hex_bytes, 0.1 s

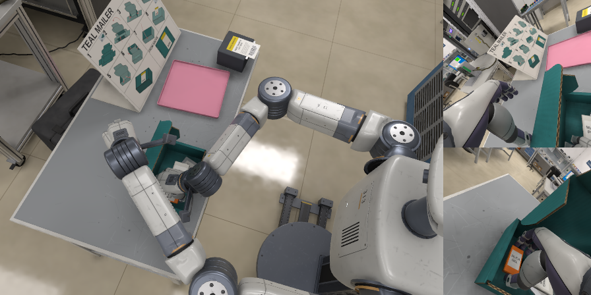R -93 964 306, 0 100 0, -96 0 29, 59, tips 15 9 125, 21 83 125, 4 83 125, -12 78 122, -27 80 109. L -191 803 396, -4 99 10, 41 11 -91, 86, tips 15 4 124, 21 -98 125, 4 -97 125, -12 -98 121, -28 -98 106. Base. Camera 994, 6 89 44, 100 -7 0

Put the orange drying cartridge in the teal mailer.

8038038278008008006588008008008008008008008008008008008008008008008008008008008008001B4800800800800800800800800800800800800800800800800800800
